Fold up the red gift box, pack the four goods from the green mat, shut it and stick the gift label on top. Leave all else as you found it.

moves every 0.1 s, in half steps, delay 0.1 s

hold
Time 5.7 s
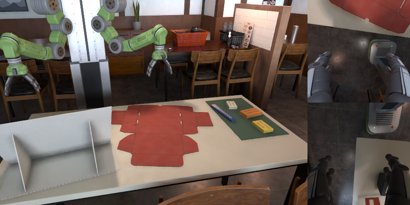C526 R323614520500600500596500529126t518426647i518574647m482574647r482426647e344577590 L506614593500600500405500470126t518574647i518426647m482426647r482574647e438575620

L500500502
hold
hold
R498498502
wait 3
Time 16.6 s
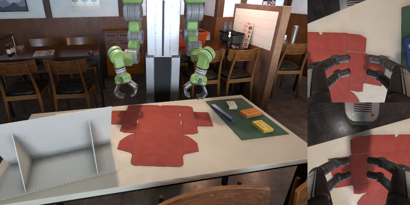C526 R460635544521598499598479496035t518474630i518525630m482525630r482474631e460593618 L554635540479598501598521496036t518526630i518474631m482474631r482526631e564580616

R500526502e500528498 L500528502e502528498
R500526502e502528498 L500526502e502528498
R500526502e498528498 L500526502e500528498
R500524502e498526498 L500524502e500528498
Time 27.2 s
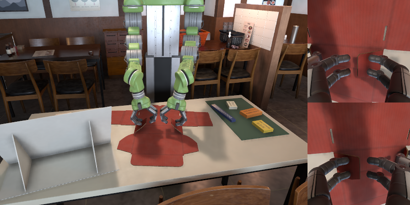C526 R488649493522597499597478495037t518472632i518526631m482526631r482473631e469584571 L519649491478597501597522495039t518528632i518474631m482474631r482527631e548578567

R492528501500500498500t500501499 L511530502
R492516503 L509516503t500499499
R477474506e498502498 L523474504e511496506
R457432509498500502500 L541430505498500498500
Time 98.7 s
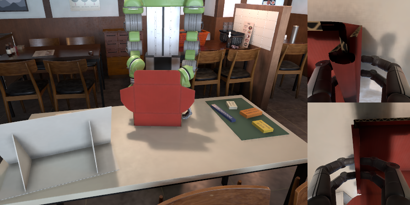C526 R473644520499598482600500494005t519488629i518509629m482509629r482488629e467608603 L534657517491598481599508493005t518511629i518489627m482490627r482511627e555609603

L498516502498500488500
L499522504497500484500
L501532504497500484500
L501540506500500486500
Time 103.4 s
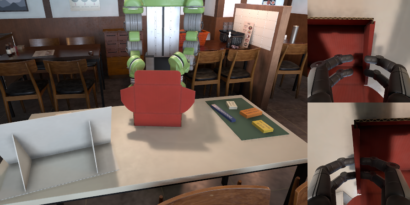C526 R473644520498598482600500494005t519488629i518509629m482509629r482488629e468608603 L528639516500600490600499493022t519518626i518481631m482480631r482519630e549597593

L499526506502500502500t500503506
Lt500503507r500502501
Lt500503508
R502514502t500507496i500490494m500490494r500512494 L501524506t499508509i500496500m500497500r500505502
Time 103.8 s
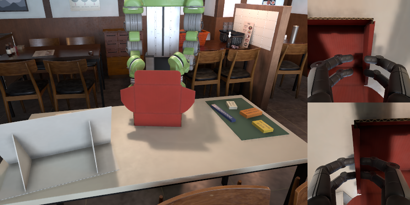C526 R473644520498598482600500494005t519488629i518509629m482509629r482488629e468608603 L528639516501600491600499493022t519518626i518481631m482480631r482519630e549597592

R502510502t500499500i500499500m500499500r500501500 L501520504t499509509r500506501
R502506502i500501500m500501500r500499500 L501516504t499510509i500497500r500504501
R500502502t500498500i500502500m500502500r500498500 L504510501t500510509
R500498500t500498500i500502500m500502500r500498500 L506508499t500510508r500499500
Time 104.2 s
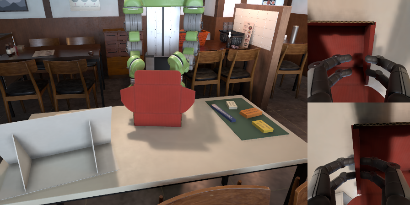C526 R473644520499598483600500494007t519487629i518510629m482510629r482487629e468608603 L528638516501600492600499493028t518521629i518477631m482477631r482524631e549597592

R500492500t500497500i500503500m500503500r500498500 L506504499
R501470506t500492501i500511501m500512501r500492501 L507492505496500503500t500509506
R501438516504502501500i500514501m500514501 L509472517490502504500t500508505
R514428534508500501500t500494501i500514501m500513500 L520464533t500506502
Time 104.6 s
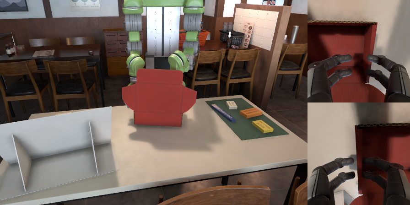C526 R473640520499599483600500494019t519481629i518517629m482517630r482482630e468607603 L528636516500600491600499493034t518527635i518477631m482477631r482523631e549596593

R532448555508500499500i500505501m500505501r500497501e504476499 L539472548496506501500t500498497e522496545
R547476571508500499500i500500501m500500501 L556486557502510500500t500494495
R556492578508498501500m500498500 L567496562506512499500t500493495
R560502581510498500500i500498500m500498500r500499500 L573502563510514498500
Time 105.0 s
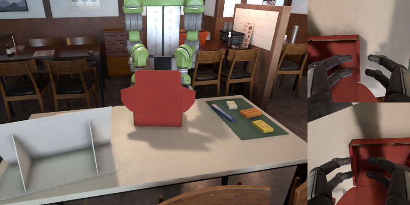C526 R480631532499599488600500494031t519477630i518524631m482525631r482478631e469603606 L537631526499599488599500488033t518526633i518477631m482477631r482523631e554596602

R560504579510498498500 L575502562510514498500
R558504579510498498500 L573502563510512496500
R558502581510498500500 L572502563510512496500
R558502581510498500500 L573502563510514496500
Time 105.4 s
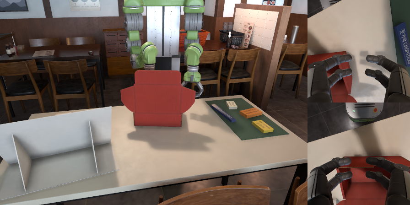C526 R492631548499600494600501495030t519477630i518523631m482523631r482477631e471601618 L552631539499600494598500479030t518523631i518477631m482477631r482523631e560596614

R558502581510498498500 L574502565510514498500
R545500563 L557500549508510499500
R522500533 L529500526
Re495468509
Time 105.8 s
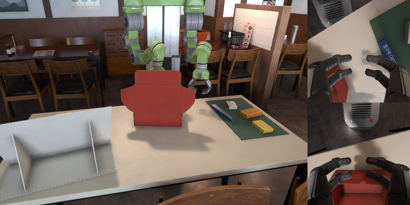C526 R503631563499600499600501496030t519477630i518523631m482523631r482477631e471597627 L565631550499600499596501471030t518523631i518477631m482477631r482523631e563593624

Re495468505
R498502498502500500500
hold
R501498504
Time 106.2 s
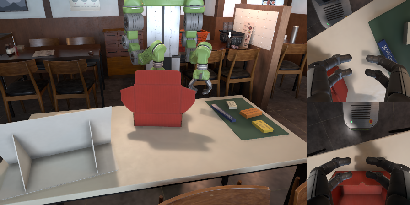C526 R503632563499600500600501496030t519477630i518523631m482523631r482477631e471597627 L566632550500600500596500471030t518523631i518477631m482477631r482523631e563593624

R501498504
L500500502
hold
R498492500e500490500 L500492500e500492500
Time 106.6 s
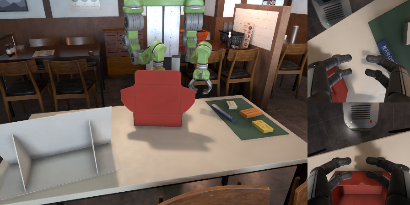C526 R503632563499600500600501496030t519477630i518523631m482523631r482477631e471597627 L566632551500600500596500471030t518523631i518477631m482477631r482523631e563593624

R498480502e500478500 L498478502e500480500
R500464502e500464500 L498464502e500466500
R500452502e500454500 L499454504e500456500
R498442502e500446498 L500444502e500446498
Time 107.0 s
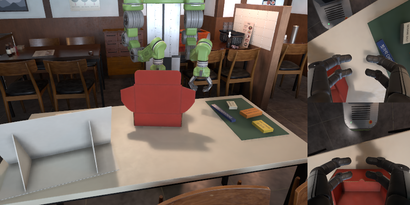C526 R503626563499600500600501496030t519477630i518523631m482523631r482477631e471593627 L566626550500600500596500471030t518523631i518477631m482477631r482523631e563589624

R498444502e500446500 L500442502e500446498
R498448502e500448500 L500446500e500450498
R500452502e500452500 L500450502e500452498
R500452502e500454498 L498452502e500452500
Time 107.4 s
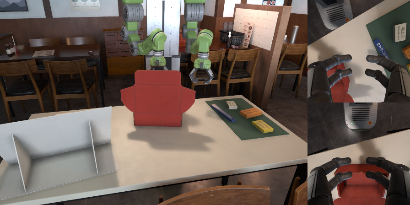C526 R503615563499600500600501496030t519477630i518523631m482523631r482477631e471581627 L566615550500600500596500471030t518523631i518477631m482477631r482523631e563578624

R500452502e500454498 L498454502e500454500
R498454502e500456500 L498456502e500456500
R498456502e500458500 L500456502e500458500
R498458502e500458500 L500456502e500458498
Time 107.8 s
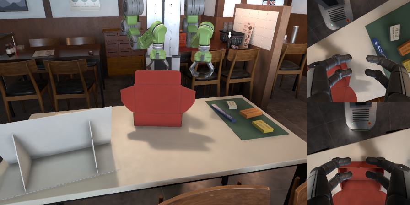C526 R503605563499600500600501496030t519477630i518523631m482523631r482477631e471571627 L566605551500600500596500471030t518523631i518477631m482477631r482523631e563568624

R500462502e500462500 L500462502e500462500
R500474502e500472500 L498474502e498470502
Re500486500 L498488502e498484502
Le500496500
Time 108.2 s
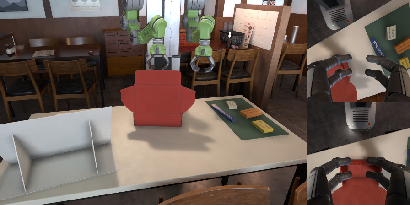C526 R503598563499600500600501496030t519477630i518523631m482523631r482477631e471564627 L566599551500600500596500471030t518523631i518477631m482477631r482523631e563560624

hold
hold
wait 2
Lt500506506i500494506m500494506r500506506
Lt500521515i500478515m500478515r500521515
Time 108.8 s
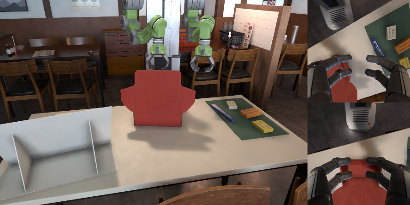C526 R503598563499600500600501496030t519477630i518523631m482523631r482477631e471563627 L566599550500600500596500471030t518523631i518477631m482477631r482523631e563559624

Lt500536516i500461516m500460516r500539516
Lt500542509i500457509m500457509r500543509
Li500470502m500470502
Lt500517499i500484499m500485499r500515499
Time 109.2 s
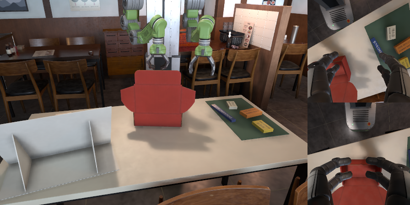C526 R503598563499600500600501496030t519477630i518523631m482523631r482477631e471563627 L566599550500600500596500471112t518563648i518436648m482435648r482565648e563559624

R498498502 Lr500505499
hold
Rt500500501
Rt500494506i500506506m500506506r500494506
Rt500480515i500521515m500521515r500479515
Rt500463516i500539516m500539516r500461516
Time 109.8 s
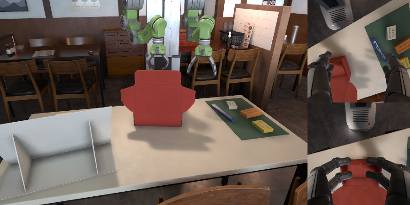C526 R503598563499600500600501496032t519476632i518524632m482524632r482476632e471563627 L566599550500600500596500471126t518574647i518426647m482426647r482574647e563559624

Rt500461510i500543509m500543509r500457509
Ri500530502m500530502
Rt500483499i500516499m500516499r500484499
Ri500505499m500505499
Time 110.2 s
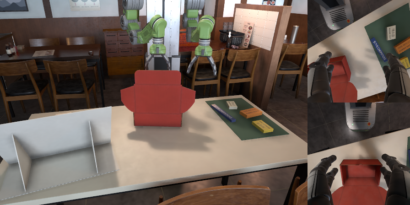C526 R503598563499600500600501496118t519434648i518569647m482569647r482432647e471563627 L566599550500600500596500471126t518574647i518426647m482426647r482574647e563559624

Rr500498500
hold
B503507504
B508519510
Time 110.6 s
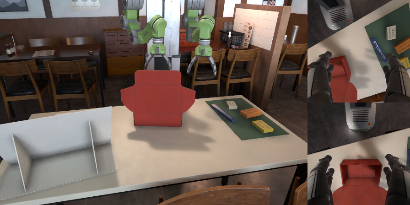C526 R503598563499600500600501496126t519426647i518574646m482573647r482426647e471563627 L566599550500600500596500471126t518574647i518426647m482426647r482574647e563559624

B514533518
B518543524
B521551528
B522554530
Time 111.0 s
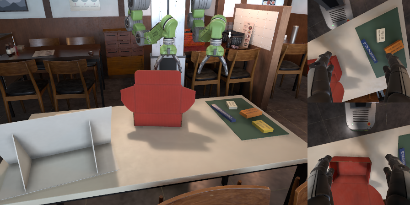C526 R522598556500600500600500502126t519426647i518574646m482574646r482426647e484563620 L585598547500600500597500476126t518574647i518426647m482426647r482574647e576559621

B521553529
B519546526
B516538521
B511525515
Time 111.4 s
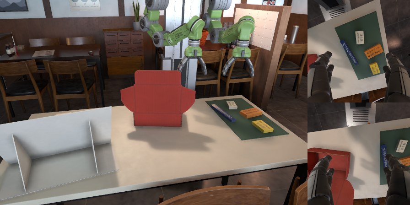C526 R554598547499600500599501510126t519426647i518574646m482574646r482426647e509563608 L617599544499600500599501484126t518574647i518426647m482426647r482574647e601559617

B505512507
hold
hold
hold
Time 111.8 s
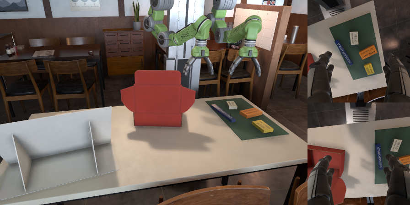C526 R559598546499600500599501512126t519426647i518574646m482574646r482426647e517563605 L623599544500600500599500486126t518574647i518426647m482426647r482574647e609559616

hold
hold
hold
hold
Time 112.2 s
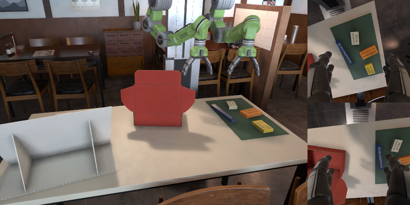C526 R559598546499600500599501512126t519426647i518574646m482574646r482426647e517563605 L622599544500600500599500486126t518574647i518426647m482426647r482574647e609559616

hold
hold
hold
R525522506500504500500t500505500i500495500m500495500r500505500e509512494 L509530490500524500500t500495500i500505500m500504500r500496500e500498498
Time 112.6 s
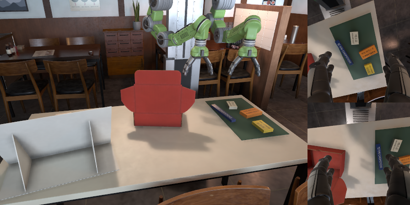C526 R559598546499600500599501512126t519426647i518574646m482574646r482426647e517563605 L623598544500600500599500486126t518574647i518426647m482426647r482574647e609559616

R555546511500508500500t500510500i500489500m500489500r500510500 L523562478500546500500t500490500i500510500m500510500r500490500
R569556513500508500500t500511500i500488500m500488500r500511500e523524490 L530576473500556500500t500489500i500511500m500511500r500488500
R571556512500508498500t500510500i500489500m500489500r500510500 L530576473500558500500t500491499i500510499m500510499r500489499
R569556513500510498500t500507500i500488500m500489500r500510500 L528576473498558500500t500493499i500510499m500510499r500489499
